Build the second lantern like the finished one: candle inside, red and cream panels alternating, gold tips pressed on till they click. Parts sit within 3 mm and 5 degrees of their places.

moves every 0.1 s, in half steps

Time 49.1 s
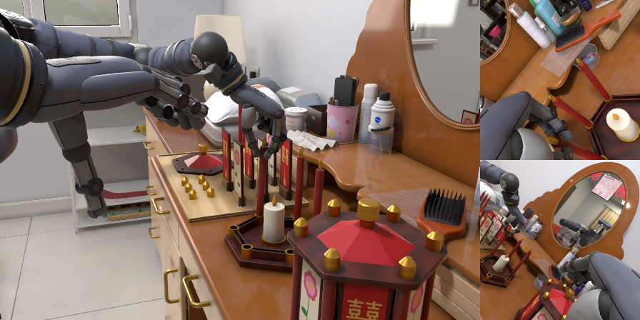C519 R477535353531586540553450568096t515488623i521606624m504606625r487607622l472604602e377513292 L513572473502600501400502507006t515465624i524445625m506443625r490457556l478458551e443539540

L492518499499500496500
L492516499501500496500
L494510498
L498504499
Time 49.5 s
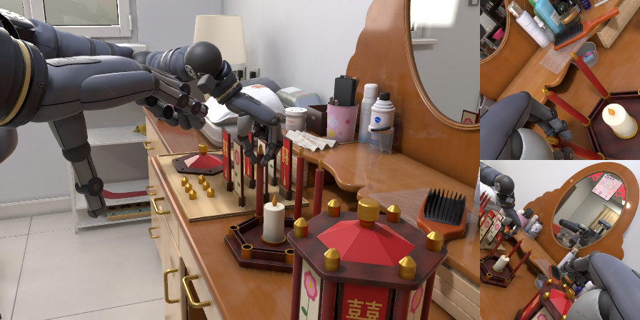C519 R477535353531586540553450568096t515488623i521606624m504606625r487607622l472604602e377513292 L511575472505600502400505507006t515465624i523445625m506443625r490457556l478458551e441541541

hold
hold
L500500500t500494499i500502500m500503499
L500498500t500500501i500500501m500501500
Lt500501500i500499500m500499500
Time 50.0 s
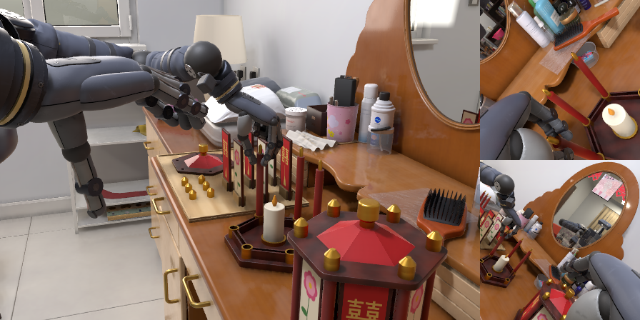C519 R477535353531586540553450568096t515488623i521606624m504606625r487607622l472604602e377513292 L511575472505600502400505507008t515466625i524444626m506442625r490457556l478458551e441541541

L500494500t500502499i500497499m500497499
L500476500t500503499i500496499m500496499
L501454503t500508500i500489500m500491500r500501502l500501501
L501446515t500511500i500486500m500489500r500502504l501502505
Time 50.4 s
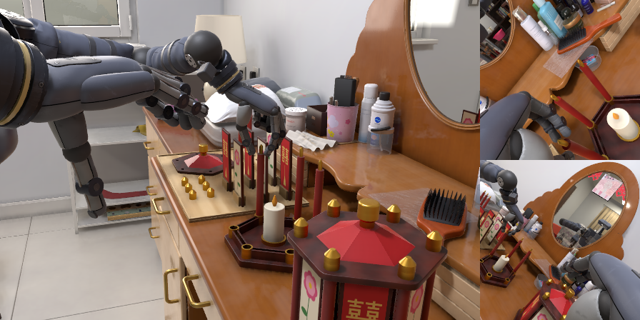C519 R477535353531586540553450568096t515488623i521606624m504606625r487607622l472604602e377513292 L511569473505600502400505507021t515472624i524436625m506435625r490458557l478459551e442539541

L498448533t500508500r500501503l500501504
L497466567i500495500m500495500r500501506l501502504
L496486594l500501504
L495498607499498502500r500501505l501501504e435484555
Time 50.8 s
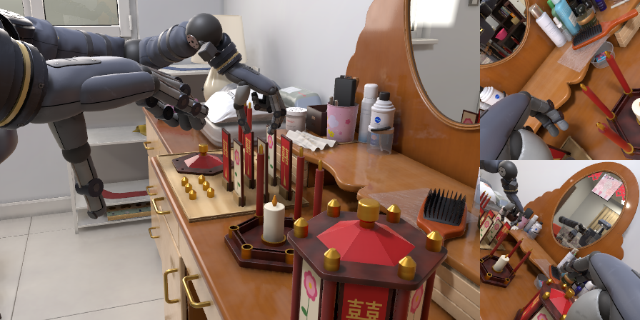C519 R477535353531586540553450568096t515488623i521606624m504606625r487607622l472604602e377513292 L511563488505600502400505507035t515478624i524428625m506428625r490459564l478461557e435535548

L496500609r500500502e435484549
L497500607499500502500r500500502e435484544
L496500605
L498500606499500502500
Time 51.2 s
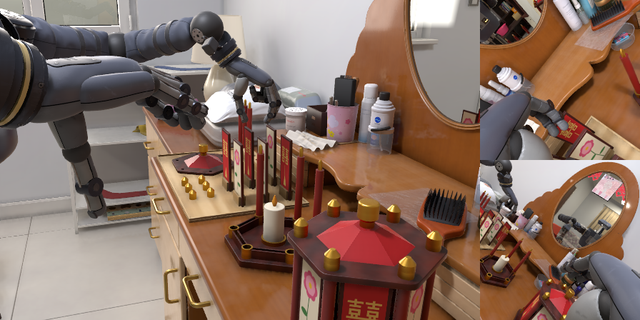C519 R477535353531586540553450568096t515488623i521606624m504606625r487607622l472604602e377513292 L510563508504600501400504507035t515478624i524428625m506428625r490460566l479461559e421532558

L498500606
L497500607
L495500607499500502500
L496500605
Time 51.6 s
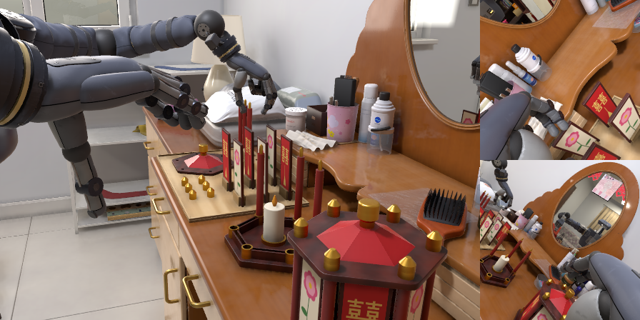C519 R477535353531586540553450568096t515488623i521606624m504606625r487607622l472604602e377513292 L509563531502600501400502507035t515478624i524428625m506428625r490460566l479461559e411530563

L498500606
L498500606
L496502605499500502500
L496500605
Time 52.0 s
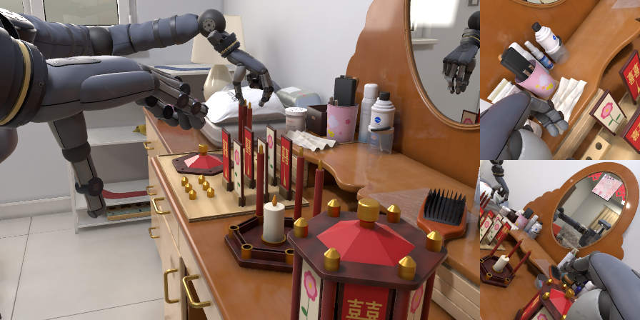C519 R477535353531586540553450568096t515488623i521606624m504606625r487607622l472604602e377513292 L509563557501600500400501507035t515478624i524428625m506428625r490460566l479461559e406528565

L498500606499500502500e502490501
L497502603
L497504595
L498514570502500501500
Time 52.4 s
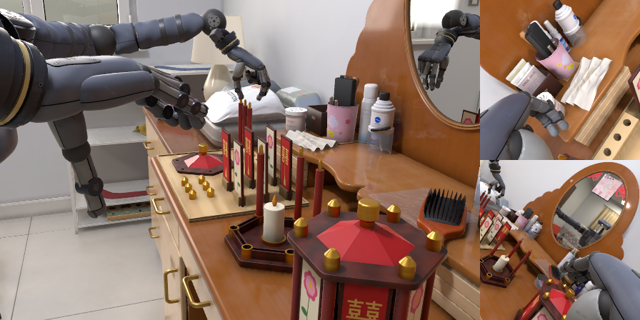C519 R477535353531586540553450568096t515488623i521606624m504606625r487607622l472604602e377513292 L508564578501600499400501507035t515478624i524428625m506428625r490460566l479461559e408527564

L499518544
L499512519
L501504504
hold
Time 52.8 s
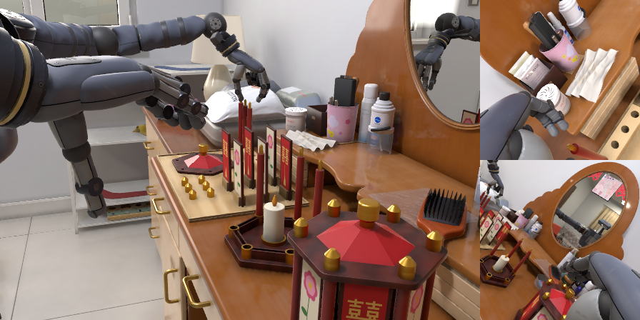C519 R477535353531586540553450568096t515488623i521606624m504606625r487607622l472604602e377513292 L508566582500600500400500507035t515478624i524428625m506428625r490460566l479461559e409528564

hold
L498522499t500497500i500504500m500503500
L497544501t500496500m500504500
L500550500i500505500
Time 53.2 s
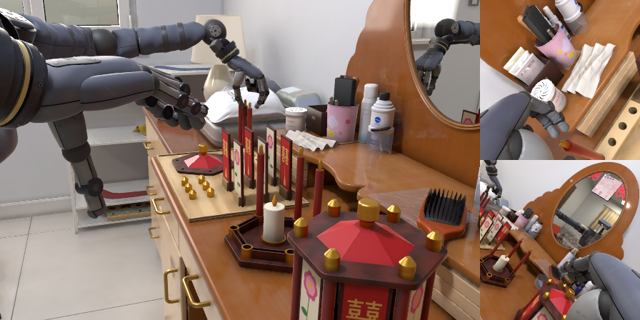C519 R477535353531586540553450568096t515488623i521606624m504606625r487607622l472604602e377513292 L508570582500600500400500507030t515476624i524431625m506430625r490460566l479461559e408530564

L500544500t500497500i500505500m501504500
L500526500t500497500i500505500m501504500
L500508500t500497500i500505500m500504500
Lt500497500i500505500m500504500
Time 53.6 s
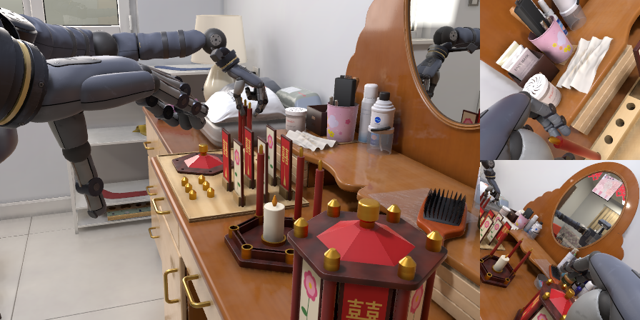C519 R477535353531586540553450568096t515488623i521606624m504606625r487607622l472604602e377513292 L508576582500600500400500507020t515472624i524438625m506436625r490460566l479461559e408531564

Lt500497500i500505500m500504500
Lt500496500i500505500m500504500
Li500505500m500504500
Lt500496500i500505500m500504500
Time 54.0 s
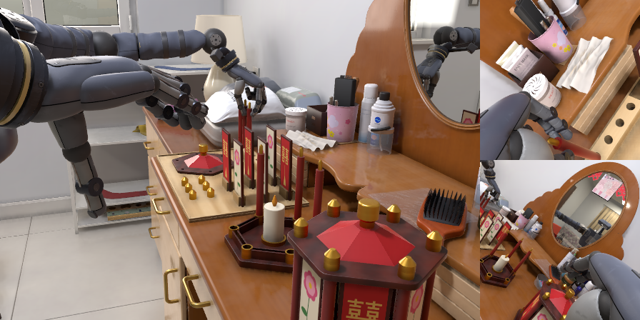C519 R477535353531586540553450568096t515488623i521606624m504606625r487607622l472604602e377513292 L508577582500600500400500507011t515468624i524444626m506441625r490460566l479461559e408531564

L500496500t500496500i500506500m500504500
L500478500t500501500m500502500
L500456500t500496499i499502499r500500499
L499438497t501491497i498502498m499503498r500500497l500499498
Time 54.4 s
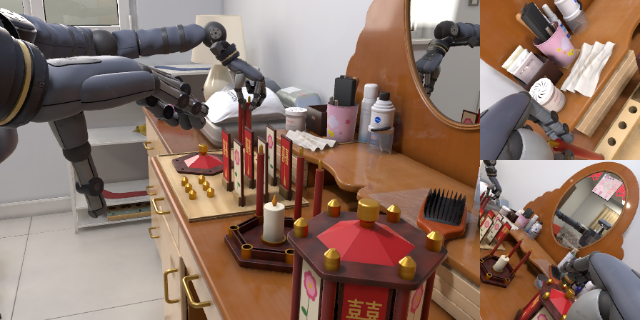C519 R477535353531586540553450568096t515488623i521606624m504606625r487607622l472604602e377513292 L508570582500600500400500507008t515468624i524448626m507442625r490460566l479461559e408530564

L500426494t501489497l501500497
L502414484t501493498r500500497l501500497
L505404470r500500497l501500498
L505406451r500500497l500500498
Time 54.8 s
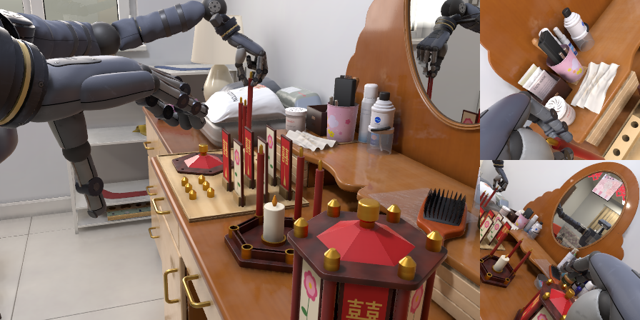C519 R477535353531586540553450568096t515488623i521606624m504606625r487607622l472604602e377513292 L509552577501600500400501507007t515466624i523446625m506442625r490460562l479461555e410526564

L507416434r500500497l500500498e511474498
L510432421
L511444410t500493498i499504499m500504498r500499497l500499498
L512458402t500492498m500505498
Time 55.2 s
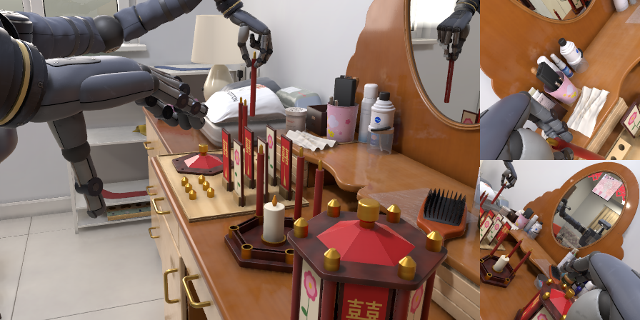C519 R477535353531586540553450568096t515488623i521606624m504606625r487607622l472604602e377513292 L511538560501600500400501507006t515466624i523447625m506442625r491459558l479460553e413522563

L512468398t500491497i499505498l500499498
L510480395r499499498l500499499
L511486393l500499499
L513492394e533496484
